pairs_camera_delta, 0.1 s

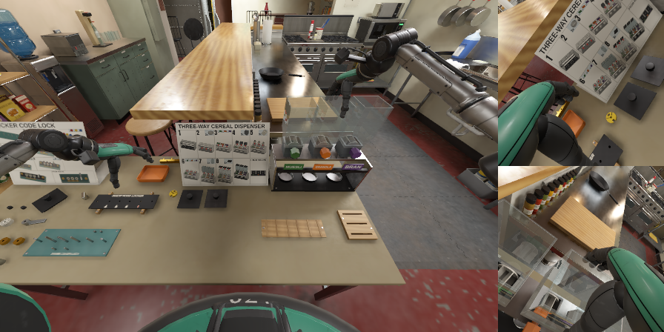R 305 -213 588, -2 70 72, -3 -72 69, 96, tips 16 -17 120, 21 110 122, 4 111 123, -13 111 119, -28 109 99. L -387 20 561, -1 70 71, -44 63 -63, 96, tips 15 17 120, 21 -111 121, 4 -111 123, -12 -112 119, -28 -109 99. Base. Head 0 45. Camera 1457, 0 -70 -71

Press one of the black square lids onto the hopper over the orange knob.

R: position x=+0 y=+0 z=+0 thumb thumb_x=-1 thumb_y=-1 thumb_z=+0 index index_x=+0 index_y=+0 index_z=+0 middle middle_x=+0 middle_y=+0 middle_z=+0 ring ring_x=+0 ring_y=+0 ring_z=+0 little little_x=+0 little_y=+0 little_z=+0 | L: position x=+0 y=+0 z=+0 thumb thumb_x=+0 thumb_y=+0 thumb_z=+0 index index_x=+0 index_y=-1 index_z=+0 middle middle_x=+0 middle_y=+0 middle_z=-1 ring ring_x=+0 ring_y=+0 ring_z=-1 little little_x=+0 little_y=+0 little_z=+0 | base forward=+0 left=+0 turn_left=+0.0 | head pan=-0.1 tilt=+0.0
